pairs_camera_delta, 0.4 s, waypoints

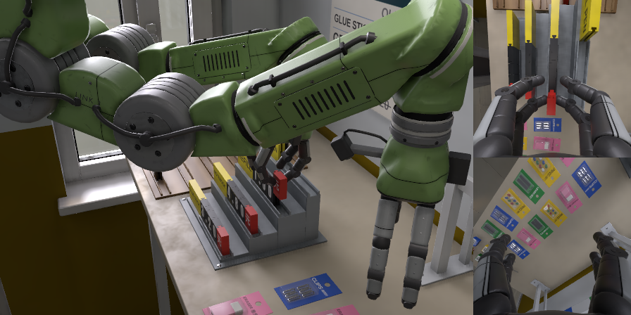R 193 110 598, 2 89 46, 39 -43 81, 126, tips 18 -74 147, 18 74 147, -18 74 147, -18 -74 147. L 70 26 919, -9 74 67, 93 -17 31, 23, tips 19 19 146, 18 -20 146, -18 -13 145, -18 12 145. Base. Camera 1429, -2 -89 -46

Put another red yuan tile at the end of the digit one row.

R: position x=+0 y=+0 z=+0 middle middle_x=+0 middle_y=+0 middle_z=+0 | L: position x=+0 y=+10 z=+5 rotation rx=+0.0 ry=+0.0 rz=-0.1 grip=+1 thumb thumb_x=+0 thumb_y=-1 thumb_z=+0 index index_x=+0 index_y=+0 index_z=+0 middle middle_x=+0 middle_y=+15 middle_z=-7 ring ring_x=+0 ring_y=-15 ring_z=-7 | base forward=+0 left=+0 turn_left=+0.0
